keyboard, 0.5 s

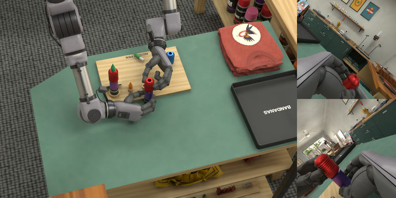R 35 1462 977, 61 23 76, 78 0 -62, 23, tips 14 28 124, 22 66 125, 5 66 125, -12 43 55, -28 39 51. L 43 1397 989, -53 24 -81, -84 0 55, 29, tips 15 -25 124, 22 -69 126, 5 -69 125, -11 -40 66, -27 -38 59. Base. Camera 2321, 2 83 55, 100 -3 0

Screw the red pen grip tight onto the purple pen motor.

R> x15 thumb 2 -1 0 little 0 1 0 L> d4 f2 s2 e39 x18 thumb 2 -20 -7 index -1 10 -3 middle 0 8 -4 ring 0 0 -5 little 0 0 -3
